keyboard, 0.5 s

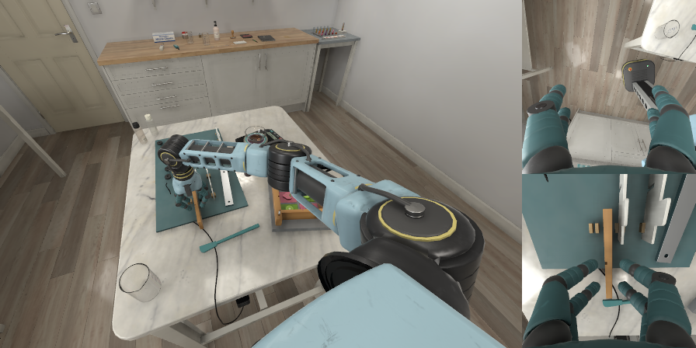R -223 572 427, 1 100 0, 94 0 34, 28, tips 19 -22 131, 19 22 131, -19 21 131, -19 -21 131. L -479 179 -111, 0 100 0, 85 0 53, 112, tips 19 66 131, 19 -66 131, -19 -66 131, -19 66 131. Base. Head -43 46. Camera 653, 0 71 70, 100 0 0

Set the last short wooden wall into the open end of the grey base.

R> a3 f9 w7 q1
